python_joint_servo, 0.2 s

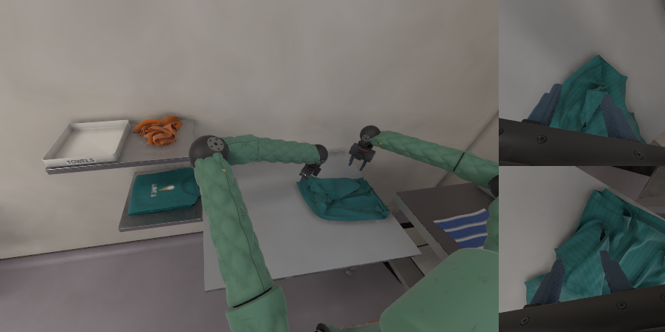R joints 103 48 -107 88 -84 82 85, 885 -354 144, 4 -3 -100, -72 -69 -1, 50. L joints 114 19 -118 100 91 -62 -55, 815 -53 155, 31 -3 -95, 67 -70 24, 56. Torso joints 611. Base. Camera 33 324 966, 73 -9 -67, -10 -99 2
right.servo_j([1.796, 0.840, -1.867, 1.533, -1.471, 1.429, 1.477])
right.gripper.move(0.050)
left.servo_j([1.984, 0.331, -2.057, 1.741, 1.586, -1.079, -0.962])
left.gripper.move(0.056)
torso.move(0.611)
base.move(0.000, 0.000, 0.000)

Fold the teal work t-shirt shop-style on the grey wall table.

right.servo_j([1.796, 0.843, -1.881, 1.528, -1.458, 1.409, 1.621])
left.servo_j([1.964, 0.314, -2.052, 1.690, 1.625, -1.098, -0.866])
left.gripper.move(0.059)
